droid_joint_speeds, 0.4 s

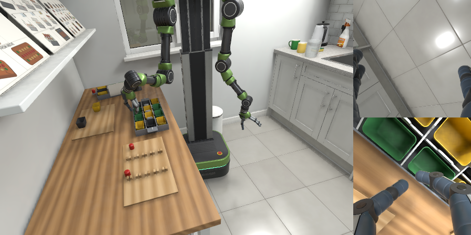R joints 32 10 105 -47 -113 -107, 384 -505 958, -8 1 -100, 59 81 -4, 22, tips 0 -14 145, 12 13 147, -12 37 147. L joints 54 -14 56 0 -52 1, 196 382 553, 29 41 -87, -50 -71 -50, 126, tips 0 75 145, 12 -74 147, -12 -74 147. Torso joints 692. Base. Camera 1485 -276 1539, -85 3 -53, 10 99 -10

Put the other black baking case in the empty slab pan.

[-0.01, 0.01, -0.02, 0.00, 0.00, 0.01, 0.83, 0.000, 0.000, 0.000, 0.000, 0.000, 0.000, 0.000, 0.000, 0.000, -0.02, 0.02, -0.04, 0.00, 0.01, 0.02, 0.00, 0.000, 0.000, 0.000, 0.000, 0.000, 0.000, 0.000, 0.000, 0.000, 0.000, 0.023, 0.003, 0.001]
